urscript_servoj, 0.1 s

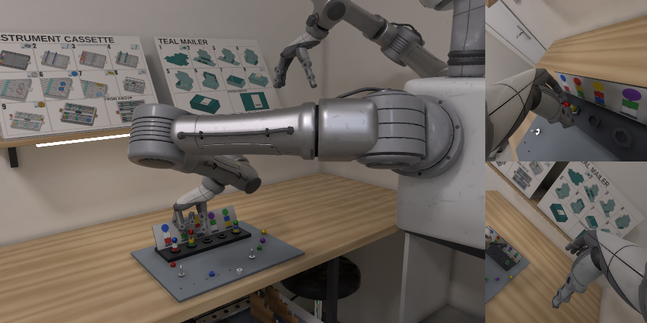R joints 102 65 -56 106 -95 97 -117, 544 -139 452, 0 0 -100, 100 0 0, 104, tips 9 -10 133, 25 112 135, 7 113 135, -11 113 131. L joints 79 49 -97 113 48 -90 134, 648 190 60, 1 1 -100, -72 -69 -1, 2, tips 18 -37 122, 19 -64 124, 7 -48 69, -11 -45 62. Torso joints 745. Base. Camera -158 824 497, 67 -70 -23, -73 -69 -2
servoj([1.7778, 1.1325, -0.9736, 1.8491, -1.6595, 1.6925, -2.0390]) # right
rq_move(0) # right
set_thumb([0.009, -0.010, 0.133]) # right
set_index([0.025, 0.112, 0.135]) # right
set_middle([0.007, 0.113, 0.135]) # right
set_ring([-0.011, 0.113, 0.131]) # right
servoj([1.3739, 0.8475, -1.6991, 1.9747, 0.8458, -1.5657, 2.3308]) # left
rq_move(249) # left
set_thumb([0.018, -0.037, 0.122]) # left
set_index([0.019, -0.064, 0.124]) # left
set_middle([0.007, -0.048, 0.069]) # left
set_ring([-0.011, -0.045, 0.062]) # left
set_torso([0.745])
set_base([0.000, 0.000, 0.0000])

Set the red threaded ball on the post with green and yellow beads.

servoj([1.7770, 1.1322, -0.9740, 1.8477, -1.6602, 1.6918, -2.0401]) # right
servoj([1.3708, 0.8445, -1.7018, 1.9696, 0.8409, -1.5618, 2.3288]) # left
rq_move(255) # left
set_thumb([0.018, -0.042, 0.120]) # left
set_index([0.020, -0.059, 0.121]) # left
set_middle([0.007, -0.048, 0.070]) # left
set_ring([-0.011, -0.046, 0.062]) # left
set_base([0.000, 0.000, -0.0001])
